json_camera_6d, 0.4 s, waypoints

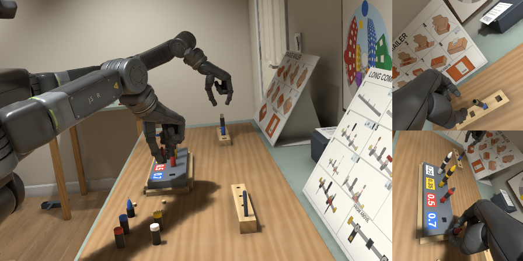R -74 57 901, 10 97 24, 56 -25 79, 4, tips 15 33 124, 16 60 125, 7 44 67, -10 42 59, -22 40 54. L 81 -95 1305, 10 96 24, -100 10 2, 13, tips 15 -27 124, 15 -67 125, 7 -43 74, -10 -40 66, -21 -39 59. Base. Camera 371, -10 -97 -24
{"right": {"position": [-0.074, 0.057, 0.901], "rotation": [-0.823, -0.055, 0.565, 0.559, -0.252, 0.790], "gripper": 0.004, "thumb": [0.015, 0.033, 0.124], "index": [0.016, 0.060, 0.125], "middle": [0.007, 0.044, 0.067], "ring": [-0.010, 0.042, 0.059], "little": [-0.022, 0.040, 0.054]}, "left": {"position": [0.081, -0.095, 1.305], "rotation": [0.001, 0.244, -0.970, -0.995, 0.097, 0.024], "gripper": 0.013, "thumb": [0.015, -0.027, 0.124], "index": [0.015, -0.067, 0.125], "middle": [0.007, -0.043, 0.074], "ring": [-0.010, -0.040, 0.066], "little": [-0.021, -0.039, 0.059]}, "base": [0.000, 0.000, 0.000]}

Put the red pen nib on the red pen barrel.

{"right": {"position": [-0.071, 0.029, 0.939], "rotation": [-0.994, 0.087, 0.067, 0.043, -0.249, 0.968], "gripper": 0.000, "thumb": [0.016, 0.040, 0.122], "index": [0.017, 0.054, 0.123], "middle": [0.007, 0.044, 0.065], "ring": [-0.010, 0.042, 0.058], "little": [-0.022, 0.041, 0.053]}, "left": {"position": [0.081, -0.095, 1.305], "rotation": [0.001, 0.244, -0.970, -0.995, 0.097, 0.024], "gripper": 0.013, "thumb": [0.015, -0.027, 0.124], "index": [0.015, -0.066, 0.125], "middle": [0.007, -0.044, 0.074], "ring": [-0.010, -0.040, 0.064], "little": [-0.021, -0.040, 0.059]}, "base": [0.000, 0.000, 0.000]}
